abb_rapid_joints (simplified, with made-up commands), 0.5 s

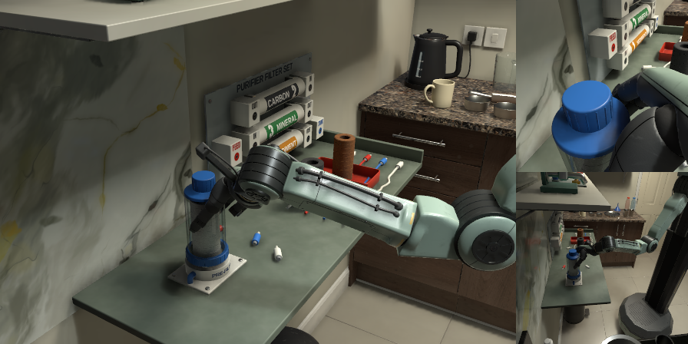R joints -2 26 82 -44 -81 111, 766 -130 135, 63 -11 -77, -17 -99 0, 70, tips 20 9 149, 31 99 150, 8 99 150, -13 52 67. Torso joints 759. Camera 511 745 646, 16 -89 -42, -98 -17 0
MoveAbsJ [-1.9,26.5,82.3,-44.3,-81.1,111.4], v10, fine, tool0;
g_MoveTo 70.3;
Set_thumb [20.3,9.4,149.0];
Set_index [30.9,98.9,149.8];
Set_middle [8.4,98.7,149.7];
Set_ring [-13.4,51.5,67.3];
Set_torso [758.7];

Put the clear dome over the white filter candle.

MoveAbsJ [-5.5,36.5,64.9,-51.6,-94.0,132.2], v150, fine, tool0;
g_MoveTo 55.3;
Set_thumb [20.5,33.7,146.9];
Set_index [29.5,86.7,148.8];
Set_middle [7.9,86.6,147.7];
Set_ring [-13.3,50.7,67.8];
